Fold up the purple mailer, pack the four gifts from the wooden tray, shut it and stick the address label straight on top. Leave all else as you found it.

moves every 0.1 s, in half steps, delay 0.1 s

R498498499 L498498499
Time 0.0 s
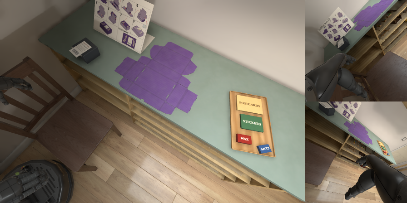C566 R397652231500600500569500572096t515488623i521606624m504606625r487607622l472604602e386563145 L344668325500600500431500428096t515512623i521394624m504394625r487393622l472396602e259659300

L498490499
L498476499
L498452499
L498430499
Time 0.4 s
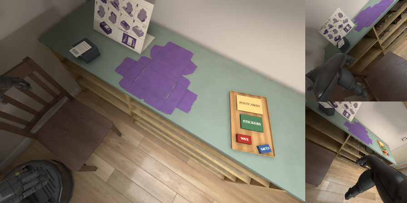C566 R397652231500600500569500572096t515488623i521606624m504606625r487607622l472604602e386563145 L344666325500600500431500428096t515512623i521394624m504394625r487393622l472396602e260658301

L496410499
L496400499
L499398498
L499404498
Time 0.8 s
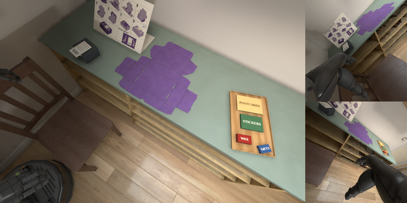C566 R397652231500600500569500572096t515488623i521606624m504606625r487607622l472604602e386563145 L344648325500600500431500428096t515512623i521394624m504394625r487393622l472396602e265650304

L498424499
L498444501
L498468499
hold
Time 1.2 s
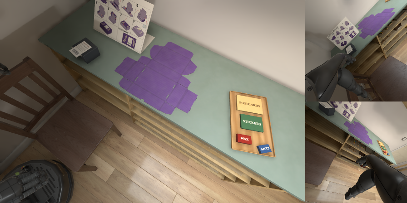C566 R397652231500600500569500572096t515488623i521606624m504606625r487607622l472604602e386563145 L344634325500600500431500428096t515512623i521394624m504394625r487393622l472396602e271641307

hold
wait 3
L496496501
L494496500
hold
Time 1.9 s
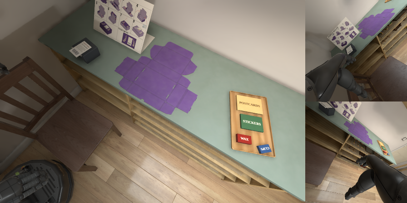C566 R397652231500600500569500572096t515488623i521606624m504606625r487607622l472604602e386563145 L344633325500600500431500428096t515512623i521394624m504394625r487393622l472396602e272640307

hold
hold
R499496498
R503494497500502500500
R511492491502504499500
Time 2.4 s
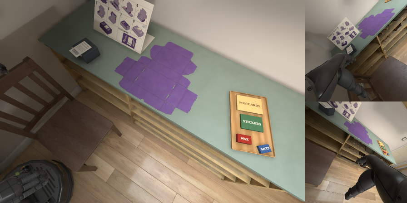C566 R397652231500600500569500572096t515488623i521606624m504606625r487607622l472604602e386563145 L344633325500600500431500428096t515512623i521394624m504394625r487393622l472396602e271640307

R521488485504506499500
R529482479504508499500
R535478472506512500500
R541476466508514500500e490512454
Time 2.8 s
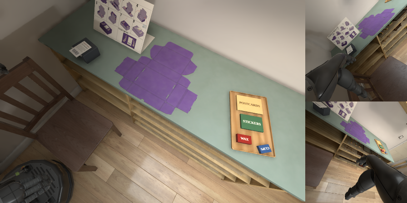C566 R402649228500600502572498569096t515488623i521606624m504606625r487607622l472604602e385564141 L344633325500600500431500428096t515512623i521394624m504394625r487393622l472396602e271640307

R544476461510516501500e488514447
R547476457510516501500
R548480453512516503500 L498498499
R547484451515516506500
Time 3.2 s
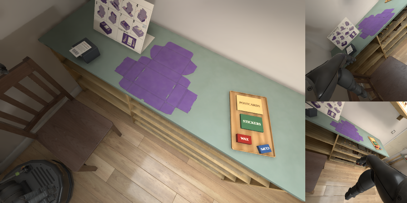C566 R412645220500600510580494560096t515488623i521606624m504606625r487607622l472604602e383567129 L344633325500600500431500428096t515512623i521394624m504394625r487393622l472396602e271640307

R545488452516516509500
R540494455518514509500
R531502463520512512500
R525510472521510514500e494578448
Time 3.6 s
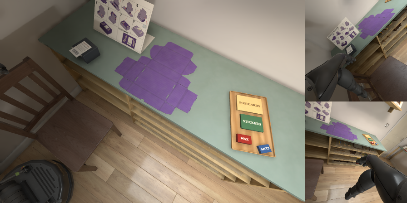C566 R421644211495597523586493551096t515488623i521606624m504606625r487607622l472604602e381578115 L344633325500600500431500428096t515512623i521394624m504394625r487393622l472396602e272640307

R516516486521506514500e499588458
R508522500523500515500e504596470
R502526515521496514500e509594484
R497528524515492513500e515594500
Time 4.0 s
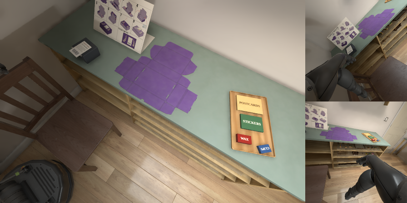C566 R424647209485591538588494547096t515488623i521606624m504606625r487607622l472604602e380595107 L344633325500600500431500428096t515512623i521394624m504394625r487393622l472396602e272640307

R491530531509488511500e518588516
R487528538502482507500e522580525
R484530543496478505500e526566534
R479522552494472500500e530558548
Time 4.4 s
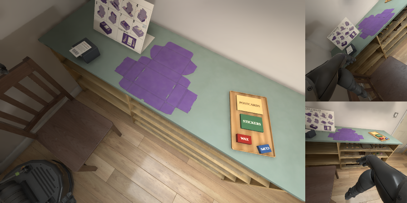C566 R422654216475588540583498556096t515488623i521606624m504606625r487607622l472604602e384613109 L344633325500600500431500428096t515512623i521394624m504394625r487393622l472396602e272640307

R473518559492468500500e532548555
R466510563492464498500e534540566
R460504568491462493500e533528567
R458498569490460491500e533516574
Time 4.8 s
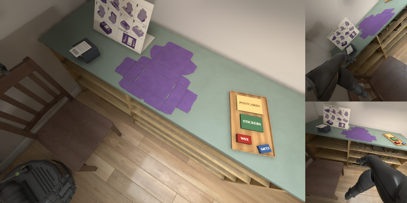C566 R416658228467590529568501574096t515488623i521606624m504606625r487607622l472604602e390623120 L344633325500600500431500428096t515512623i521394624m504394625r487393622l472396602e271640307

R456490569489460489500e533506576
R457484565489460487500e530494577
R458482559488460484500e527486574
R463476552488462482500e523476573
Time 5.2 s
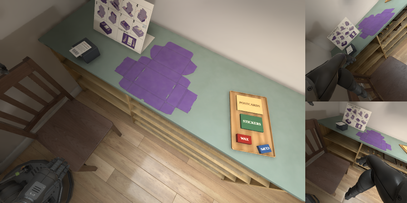C566 R408657241469594512545503589096t515488623i521606624m504606625r487607622l472604602e397625135 L344633325500600500431500428096t515512623i521394624m504394625r487393622l472396602e271640307

R462474547486462482500e520472570
R468472541487466480500e515466564
R472474534488468482500e512466561
R475474528488472482500e508464552
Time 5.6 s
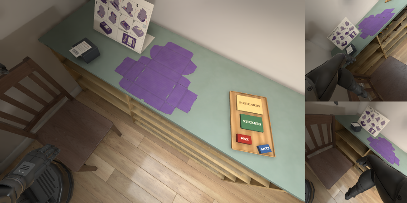C566 R402652249481598496521508597096t515488623i521606624m504606625r487607622l472604602e401620150 L344633325500600500431500428096t515512623i521394624m504394625r487393622l472396602e272640307

R479476523488476482500e505466547
R482474520490478483500e503466540
R486478515491482487500e502470532
R489482511493486490500e501474527
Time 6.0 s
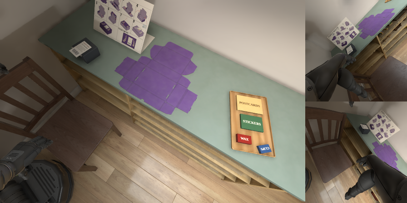C566 R399648254493599487505514599096t515488623i521606624m504606625r487607622l472604602e402612159 L344633325500600500431500428096t515512623i521394624m504394625r487393622l472396602e271640307

R492486508494490490500e500480523
R495488505498492493500e499488510
R496492501499496498500
hold
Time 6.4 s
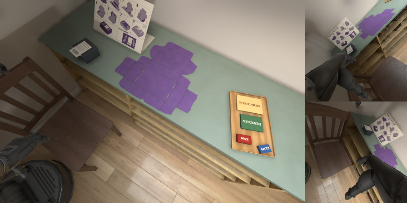C566 R398645255500599483499517599096t515488623i521606624m504606625r487607622l472604602e402608163 L344633325500600500431500428096t515512623i521394624m504394625r487393622l472396602e272640307

hold
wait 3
R498496499
R496494499
hold
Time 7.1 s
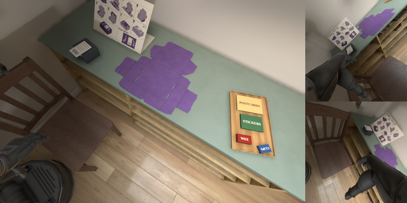C566 R398645255500598483499517598096t515488623i521606624m504606625r487607622l472604602e402608163 L344633325500600500431500428096t515512623i521394624m504394625r487393622l472396602e271640307

hold
hold
B500499500
B501495501
B503488502
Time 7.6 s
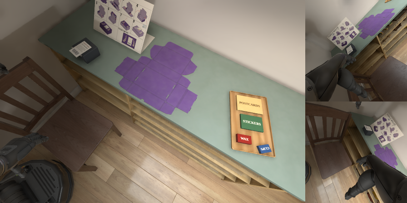C566 R398645255500598483499517598096t515488623i521606624m504606625r487607622l472604602e402608163 L344633325500600500431500428096t515512623i521394624m504394625r487393622l472396602e271640307

B505480503
B506472504
B507465506
B509458507
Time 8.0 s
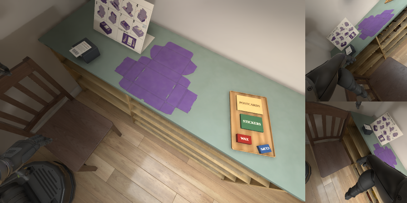C566 R403645253500598482498518598096t515488623i521606624m504606625r487607622l472604602e409608161 L349633322500600500431500427096t515512623i521394624m504394625r487393622l472396602e277640303

B511452508
B512447509
B513442510
B514438510
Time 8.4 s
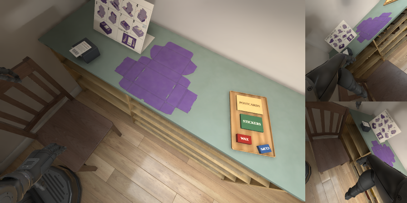C566 R419645245500598483496517598096t515488623i521606624m504606625r487607622l472604602e427608153 L363633314500600500433500426096t515512623i521394624m504394625r487393622l472396602e291640293

B515435511
B515432512
B515431512
B516430511
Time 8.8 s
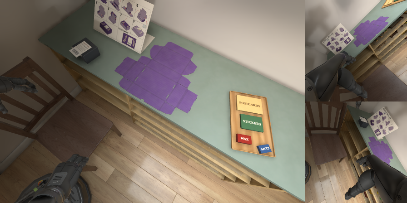C566 R441645236501598483493517598096t515488623i521606624m504606625r487607622l472604602e451608144 L383633302500600500436500424096t515512623i521394624m504394625r487393622l472396602e311640279

B516431511
B515432511
B515434511
B514438510
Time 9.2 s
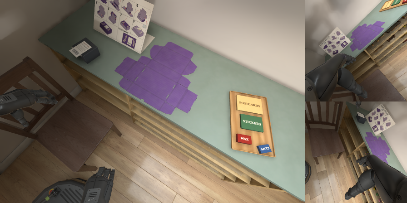C566 R465645226501598483490517598096t515488623i521606624m504606625r487607622l472604602e478608135 L405633291500600500438500422096t515512623i521394624m504394625r487393622l472396602e334640266

B513441510
B512446509
B511451509
B510458507
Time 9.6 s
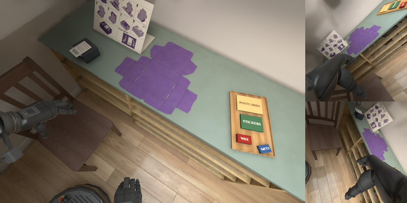C566 R486645218502598483487517598096t515488623i521606624m504606625r487607622l472604602e501608128 L424633281500600500440500420096t515512623i521394624m504394625r487393622l472396602e354640254

B508464506
B506471505
B505479504
B503487502
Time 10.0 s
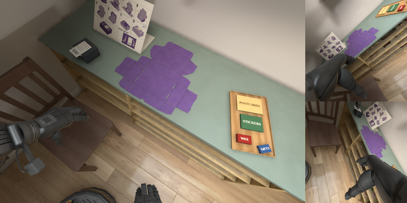C566 R499645214502598483485517597096t515488623i521606624m504606625r487607622l472604602e516608124 L436633276500600500442500419096t515512623i521394624m504394625r487393622l472396602e366640248

B502494501
B503498501
B509498502
B516496504
